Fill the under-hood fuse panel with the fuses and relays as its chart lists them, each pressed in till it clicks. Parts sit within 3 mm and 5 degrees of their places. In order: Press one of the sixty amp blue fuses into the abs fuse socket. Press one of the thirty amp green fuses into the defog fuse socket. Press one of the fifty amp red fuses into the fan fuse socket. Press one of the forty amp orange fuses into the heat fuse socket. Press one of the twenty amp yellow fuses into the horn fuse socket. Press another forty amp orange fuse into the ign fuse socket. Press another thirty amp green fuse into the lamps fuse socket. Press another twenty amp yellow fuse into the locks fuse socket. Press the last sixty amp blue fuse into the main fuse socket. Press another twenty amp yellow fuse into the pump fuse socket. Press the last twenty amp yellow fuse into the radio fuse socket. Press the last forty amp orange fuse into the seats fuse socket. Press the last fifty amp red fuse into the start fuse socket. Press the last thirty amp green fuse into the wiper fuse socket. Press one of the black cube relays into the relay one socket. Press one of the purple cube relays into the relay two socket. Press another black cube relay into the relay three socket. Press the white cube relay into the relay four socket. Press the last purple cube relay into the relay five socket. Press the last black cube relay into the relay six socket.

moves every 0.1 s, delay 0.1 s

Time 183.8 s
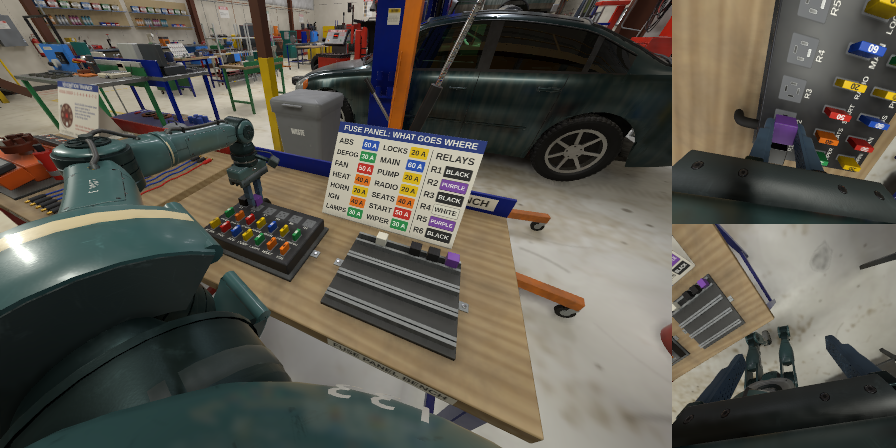C540 R599517261500600500573500432110e597486189 L439606400500600500458500409027e412544331 E543540

L500500500
L500501500
L500503500
L500504500
L500505500
L500505500
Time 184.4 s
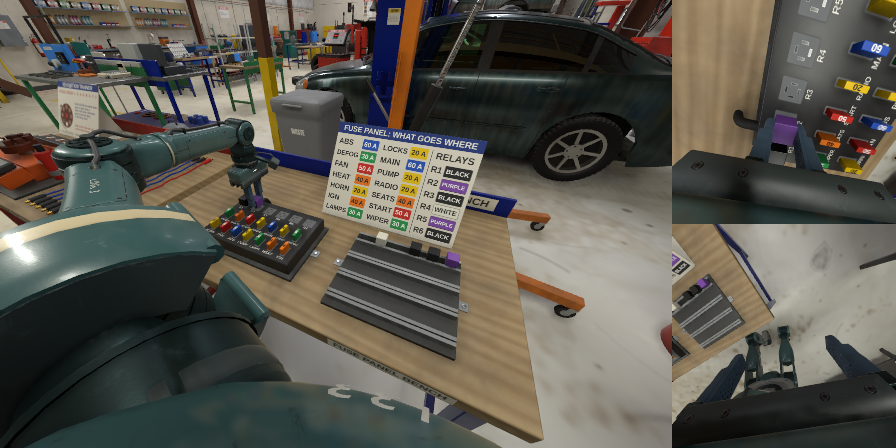C540 R599517261500600500573500432110e597486189 L439607401500600500458500409027e412544331 E543540

L501506500
L501507500
L501508500
L501509500
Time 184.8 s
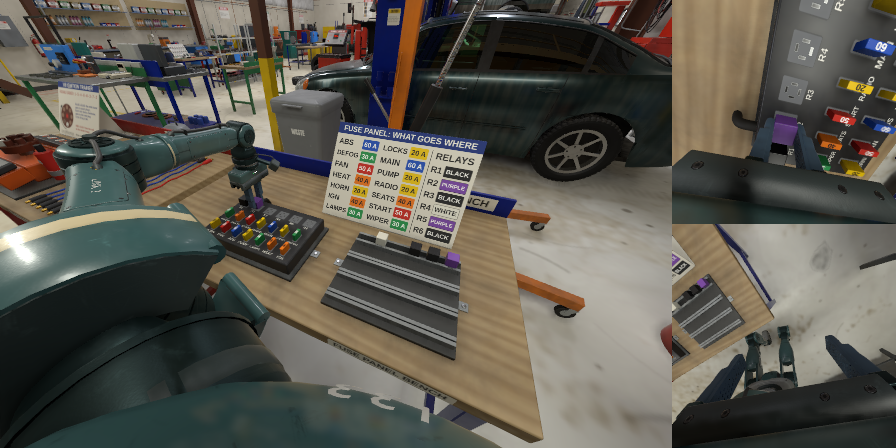C540 R599517261500600500573500432110e597486189 L439609401500600500458500409027e412544331 E543540

L501510500
L501511499
hold
L501505500
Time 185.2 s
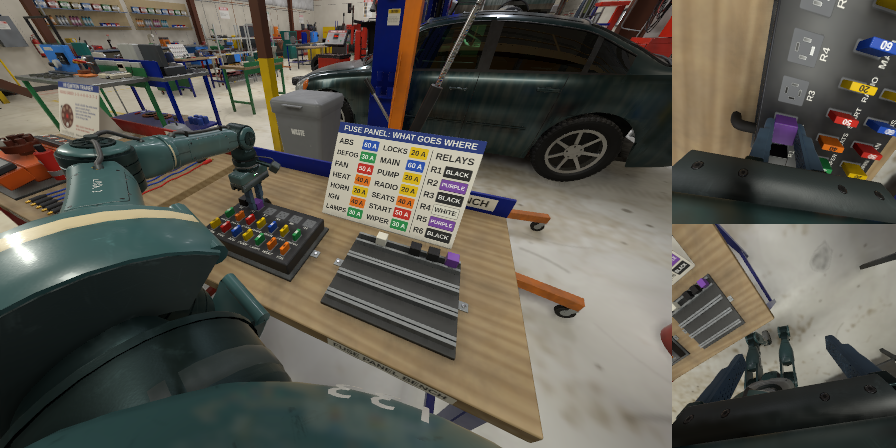C540 R599517261500600500573500432110e597486189 L439610401500600500458500409027e412545331 E543540

L501502500
L501500500
L501499500
hold
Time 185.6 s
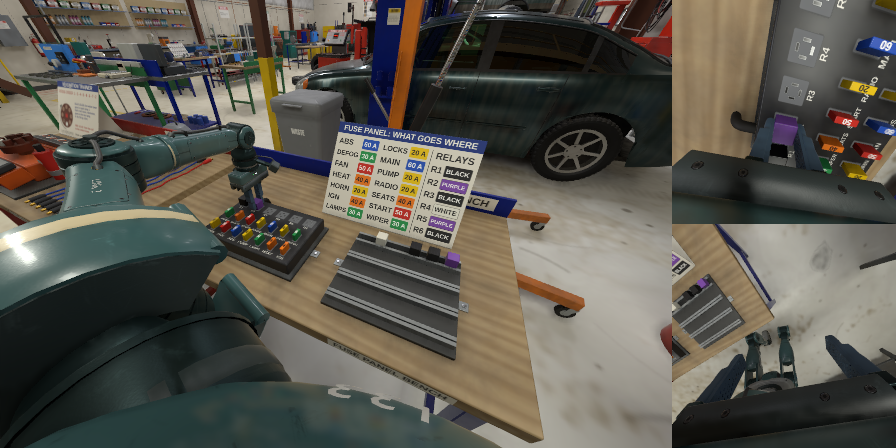C540 R599517261500600500573500432110e597486189 L439610401500600500458500409027e412545331 E543540

hold
L501499500500500500510
hold
hold
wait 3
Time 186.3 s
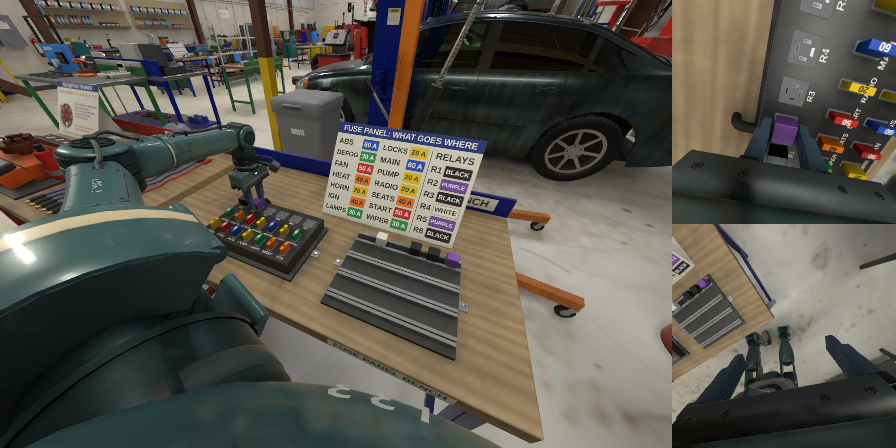C540 R599517261500600500573500432110e597486189 L439609401500600500458500409037e412545331 E543540

L500498500
L500495500
L500491500
L500487500
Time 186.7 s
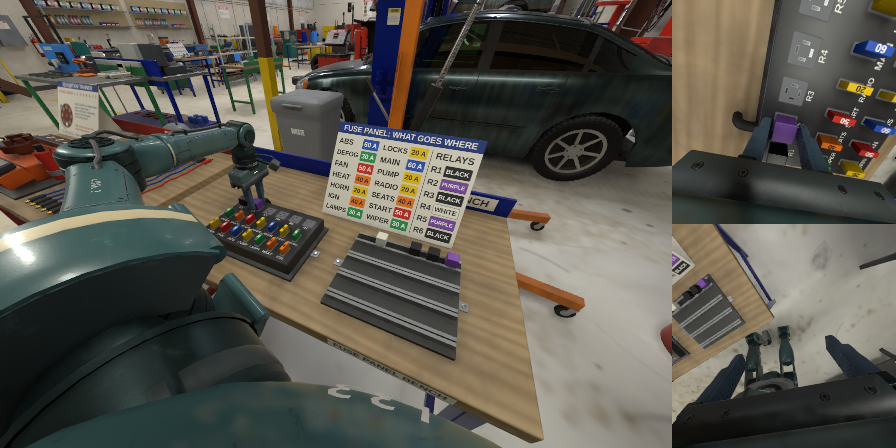C540 R599517261500600500573500432110e597486189 L439607401500600500458500409037e412544331 E543540

L503485498
L508486496
L518490493500500500505
L530495489
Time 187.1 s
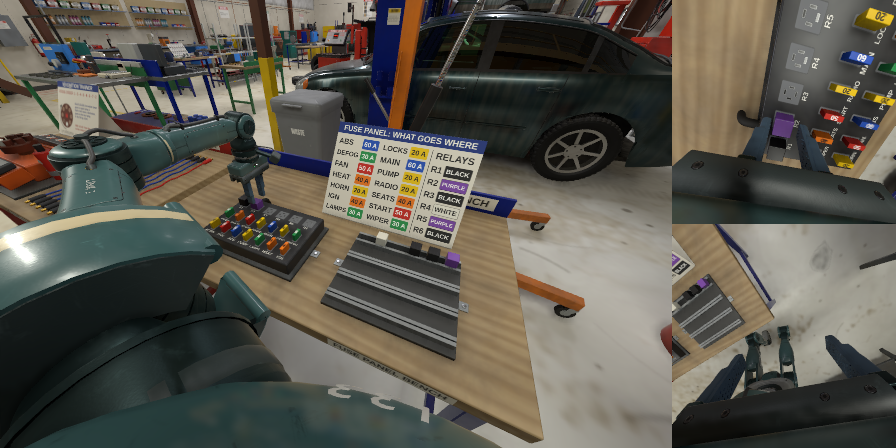C540 R599517261500600500573500432110e597486189 L443602399500600500458500409037e412544331 E543540

L541499485
L549500482
L552500481
L554500480
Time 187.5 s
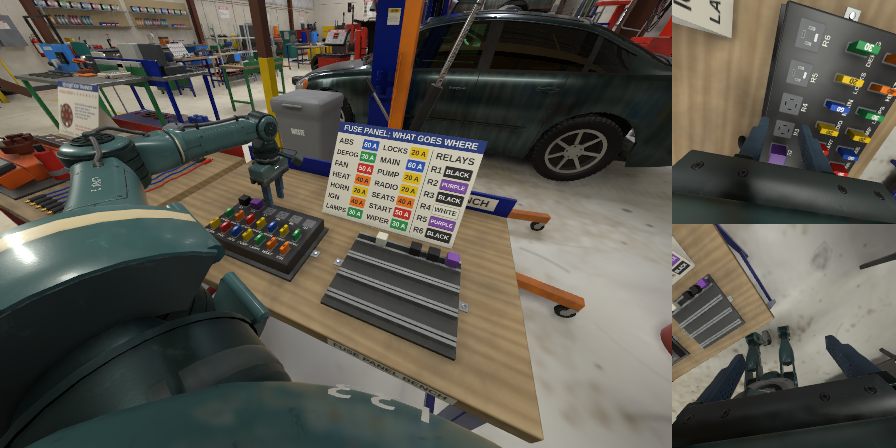C540 R599517261500600500573500432110e597486189 L462601392500600500458500409042e415543333 E543540

L554501480
L554500480500500499500e522495513
L553500480e524494515
L554499480e527495515
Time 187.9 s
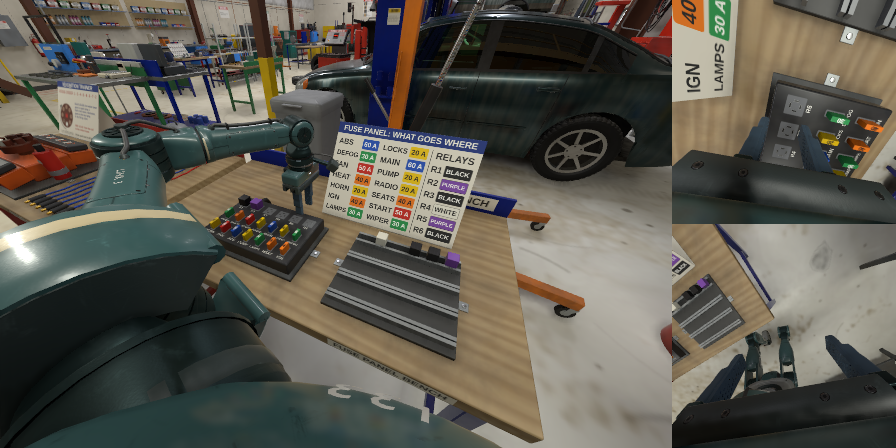C540 R599517261500600500573500432110e597486189 L485601383500600500458500409042e424542339 E543540

L554501480e532496516
L554501480e534497515
L553500480e537496514
L552500480e538497512
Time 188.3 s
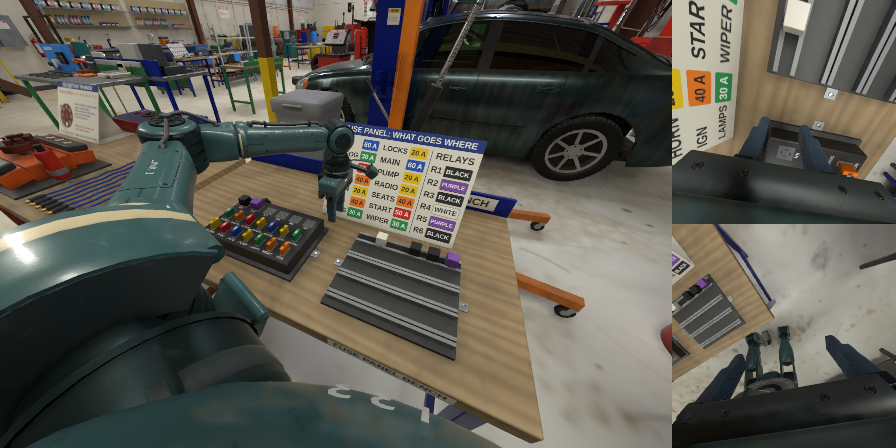C540 R599517261500600500573500432110e597486189 L507601374500600500458500409042e438540345 E543540

L554500480e543497511
L554500480e543497508
L554500480e547498506
L554500480e548499503
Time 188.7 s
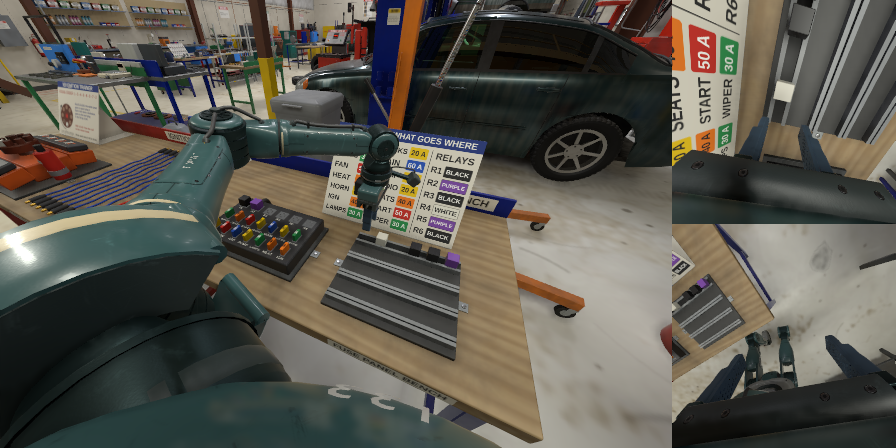C540 R599517261500600500573500432110e597486189 L530602366499600500458500409042e457539349 E543540

L551502481e547501500
L547504482e543501497
L539508485
L529510489
